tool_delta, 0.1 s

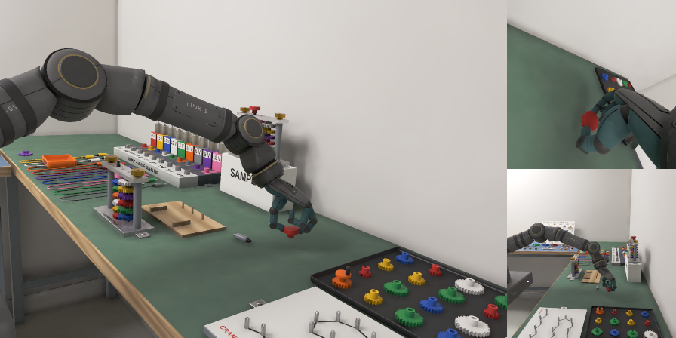R 96 303 806, 0 100 0, 98 0 -20, 15, tips 14 20 91, 14 57 92, 6 37 55. Base. Camera 333, 1 22 98, 100 -7 0

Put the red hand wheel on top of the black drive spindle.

R502475472500500493486t501512495i502488495m500500499 B500500500
